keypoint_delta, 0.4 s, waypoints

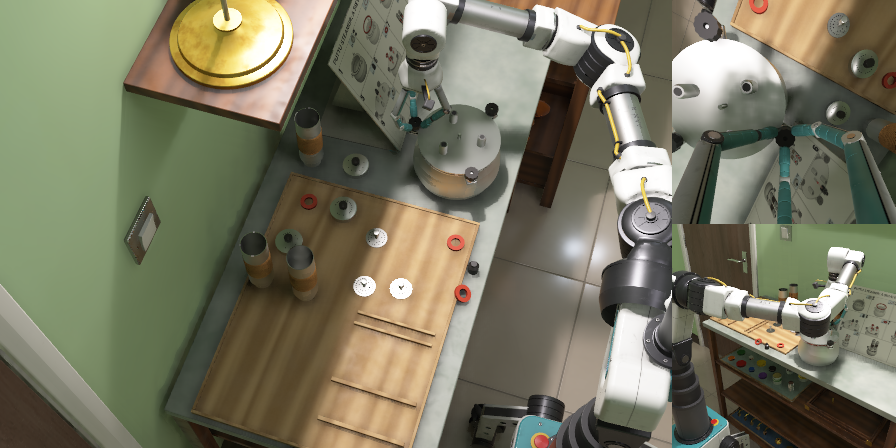R 94 1608 1093, -2 100 0, -93 -2 38, 21, tips 0 -16 199, 16 9 199, -14 10 199. Base. Camera 1747, -4 88 47, 100 4 0

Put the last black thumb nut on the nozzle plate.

R498502497470499494534500514t501508498i484493495m513494495 B500500500
